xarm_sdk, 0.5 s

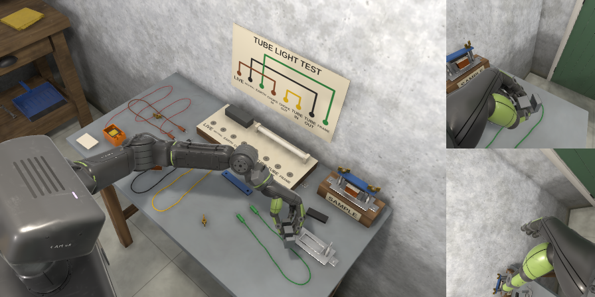R 431 -391 375, 75 66 -7, 60 -72 -35, 96, tips 15 -12 123, 21 106 124, 4 106 125, -13 107 122, -28 104 102. L 541 18 140, -24 -59 -77, -92 40 -2, 19, tips 15 -29 124, 21 -63 126, 4 -63 126, -13 -63 122, -28 -59 109. Base. Camera 137 -351 1048, 32 58 -75, 88 -48 1
right.set_servo_cartesian([430.9, -390.8, 375.1, -101.6, -69.0, -38.0])
right.set_gripper_position(850)
right.move_thumb(14.9, -12.0, 123.1)
right.move_index(21.1, 105.6, 124.2)
right.move_middle(3.9, 106.3, 125.3)
right.move_ring(-12.5, 106.7, 121.6)
right.move_little(-28.2, 104.4, 102.2)
left.set_servo_cartesian([540.9, 18.1, 139.6, -178.4, -39.5, -114.6])
left.set_gripper_position(167)
left.move_thumb(14.7, -29.2, 124.3)
left.move_index(21.1, -62.9, 125.9)
left.move_middle(4.4, -63.3, 125.6)
left.move_ring(-12.7, -63.1, 121.9)
left.move_little(-27.8, -59.1, 109.1)
base.move(0.0, 0.0, 0.0)

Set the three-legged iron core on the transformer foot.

right.set_servo_cartesian([430.6, -390.9, 375.2, -101.6, -69.1, -38.1])
left.set_servo_cartesian([589.2, 8.9, 150.8, -177.7, -39.6, -94.1])
left.set_gripper_position(29)
left.move_thumb(16.8, -55.5, 114.3)
left.move_index(20.5, -48.0, 120.6)
left.move_middle(4.1, -56.3, 122.3)
left.move_ring(-11.8, -59.2, 120.8)
left.move_little(-27.8, -59.0, 109.1)
